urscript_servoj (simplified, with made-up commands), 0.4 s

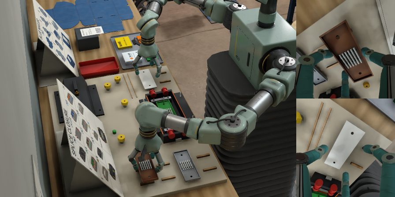R joints 101 58 -106 119 -118 98 31, 424 -284 78, 0 0 -100, -100 0 0, 90, tips 0 -53 147, 46 27 147, -46 27 146. L joints 86 40 -87 80 -129 110 5, 576 272 68, 0 0 -100, 100 0 0, 69, tips 0 48 147, 33 -21 146, -34 -21 146. Torso joints 319. Base. Camera 851 1388 1291, -19 -76 -62, -96 26 -2
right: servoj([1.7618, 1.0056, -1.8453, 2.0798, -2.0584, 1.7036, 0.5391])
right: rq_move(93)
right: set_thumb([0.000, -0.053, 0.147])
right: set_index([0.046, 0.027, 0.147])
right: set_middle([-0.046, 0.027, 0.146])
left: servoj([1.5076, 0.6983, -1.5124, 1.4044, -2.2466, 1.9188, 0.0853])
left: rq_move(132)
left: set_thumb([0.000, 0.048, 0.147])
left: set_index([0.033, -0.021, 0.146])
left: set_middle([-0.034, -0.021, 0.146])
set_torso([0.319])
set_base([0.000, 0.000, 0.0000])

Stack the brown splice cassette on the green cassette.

right: servoj([1.7629, 1.0053, -1.8451, 2.0788, -2.0575, 1.7044, 0.5378])
right: rq_move(92)
right: set_middle([-0.047, 0.027, 0.146])
left: servoj([1.5651, 0.6158, -1.4686, 1.7119, -2.2568, 2.0534, 0.4058])
left: rq_move(159)
left: set_thumb([0.000, 0.033, 0.145])
left: set_index([0.032, -0.012, 0.145])
left: set_middle([-0.032, -0.011, 0.144])
set_base([0.000, 0.000, -0.0002])
